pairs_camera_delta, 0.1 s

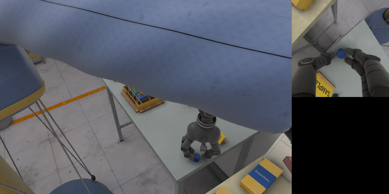R 200 219 819, 2 75 66, -96 -16 22, 25, tips 0 -25 176, 15 22 178, -15 24 178. Base. Camera 748, -8 -76 -65

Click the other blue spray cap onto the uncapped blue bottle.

position x=+1 y=+4 z=+3 rotation rx=+0.1 ry=+0.1 rz=+0.0 grip=-9 thumb thumb_x=+0 thumb_y=+5 thumb_z=+0 index index_x=+0 index_y=-6 index_z=+0 middle middle_x=+0 middle_y=-5 middle_z=+0
